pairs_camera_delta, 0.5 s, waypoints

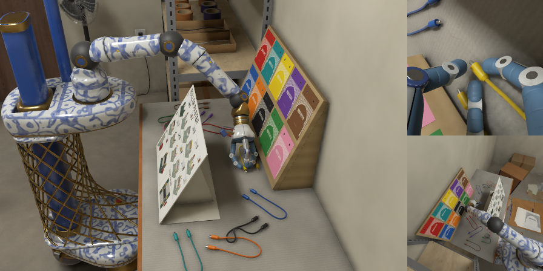R 153 107 1497, 8 97 -22, -6 23 97, 20, tips 0 -19 147, 17 8 147, -15 8 146. Base. Camera 963, -1 -82 -57

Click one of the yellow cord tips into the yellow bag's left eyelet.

position x=+0 y=+5 z=+2 rotation rx=+0.2 ry=-0.6 rz=-0.1 grip=-20 thumb thumb_x=+0 thumb_y=+5 thumb_z=+0 index index_x=-12 index_y=-3 index_z=-2 middle middle_x=+12 middle_y=-4 middle_z=-2 | base forward=+0 left=+0 turn_left=+0.0
